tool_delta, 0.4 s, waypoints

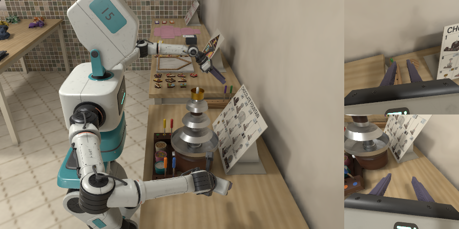R 181 774 794, 37 64 67, 87 0 -49, 74. L 308 696 1568, 72 69 -5, -8 1 -100, 36. Base. Camera 910, 0 51 86, 100 0 0

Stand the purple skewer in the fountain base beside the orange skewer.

R500500500500500500500 L506450543510503492500 B500500500
